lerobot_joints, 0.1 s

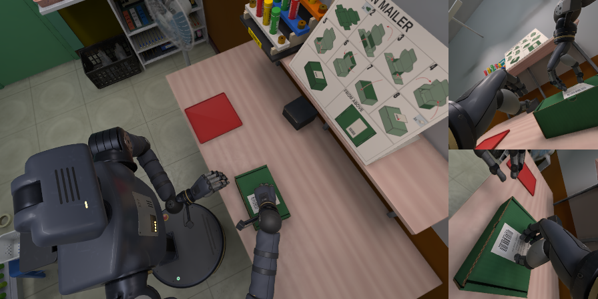R joints 51 32 -65 103 65 -59 -32, 501 -22 945, 24 -1 -97, 5 100 1, 37, tips 15 21 124, 21 73 125, 4 73 125, -12 73 122, -28 75 109. L joints -3 29 -72 119 -97 -82 95, 368 83 978, 91 9 -41, -40 -10 -91, 14, tips 15 -32 125, 21 -61 125, 4 -61 126, -13 -62 121, -27 -64 110. Torso joints 777. Base. Camera 353 -186 1926, 6 40 -91, 95 -31 -7
{"right_j1.pos": 51.2, "right_j2.pos": 32.5, "right_j3.pos": -65.3, "right_j4.pos": 103.1, "right_j5.pos": 64.8, "right_j6.pos": -58.9, "right_j7.pos": -31.5, "right_grip.pos": 38, "right_thumb_x.pos": 14.6, "right_thumb_y.pos": 21.0, "right_thumb_z.pos": 124.2, "right_index_x.pos": 20.8, "right_index_y.pos": 73.0, "right_index_z.pos": 125.2, "right_middle_x.pos": 4.1, "right_middle_y.pos": 72.5, "right_middle_z.pos": 125.3, "right_ring_x.pos": -12.4, "right_ring_y.pos": 72.8, "right_ring_z.pos": 122.0, "right_little_x.pos": -27.6, "right_little_y.pos": 74.7, "right_little_z.pos": 109.0, "left_j1.pos": -2.8, "left_j2.pos": 29.2, "left_j3.pos": -71.8, "left_j4.pos": 119.1, "left_j5.pos": -96.6, "left_j6.pos": -81.7, "left_j7.pos": 94.6, "left_grip.pos": 15, "left_thumb_x.pos": 14.9, "left_thumb_y.pos": -32.2, "left_thumb_z.pos": 124.6, "left_index_x.pos": 20.5, "left_index_y.pos": -60.8, "left_index_z.pos": 125.1, "left_middle_x.pos": 3.9, "left_middle_y.pos": -61.4, "left_middle_z.pos": 125.8, "left_ring_x.pos": -12.7, "left_ring_y.pos": -61.7, "left_ring_z.pos": 121.1, "left_little_x.pos": -27.0, "left_little_y.pos": -64.2, "left_little_z.pos": 109.6, "t1.pos": 777.2, "forward.pos": 0.0, "left.pos": 0.0, "turn_left.pos": 0.0}

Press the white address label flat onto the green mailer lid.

{"right_j1.pos": 51.3, "right_j2.pos": 32.6, "right_j3.pos": -66.6, "right_j4.pos": 102.3, "right_j5.pos": 64.9, "right_j6.pos": -57.5, "right_j7.pos": -31.9, "right_grip.pos": 38, "right_thumb_x.pos": 14.7, "right_thumb_y.pos": 20.8, "right_thumb_z.pos": 124.2, "right_index_x.pos": 20.9, "right_index_y.pos": 72.2, "right_index_z.pos": 125.2, "right_middle_x.pos": 4.2, "right_middle_y.pos": 73.2, "right_middle_z.pos": 125.5, "right_ring_x.pos": -12.5, "right_ring_y.pos": 72.7, "right_ring_z.pos": 121.9, "right_little_x.pos": -27.6, "right_little_y.pos": 74.4, "right_little_z.pos": 109.0, "left_j1.pos": -2.8, "left_j2.pos": 29.1, "left_j3.pos": -71.8, "left_j4.pos": 119.0, "left_j5.pos": -96.7, "left_j6.pos": -81.8, "left_j7.pos": 94.5, "left_grip.pos": 14, "left_thumb_x.pos": 14.8, "left_thumb_y.pos": -32.2, "left_thumb_z.pos": 124.6, "left_index_x.pos": 20.5, "left_index_y.pos": -60.9, "left_index_z.pos": 125.0, "left_middle_x.pos": 3.9, "left_middle_y.pos": -61.3, "left_middle_z.pos": 125.8, "left_ring_x.pos": -12.7, "left_ring_y.pos": -61.7, "left_ring_z.pos": 121.1, "left_little_x.pos": -27.0, "left_little_y.pos": -64.2, "left_little_z.pos": 109.5, "t1.pos": 777.2, "forward.pos": 0.0, "left.pos": 0.0, "turn_left.pos": 0.0}
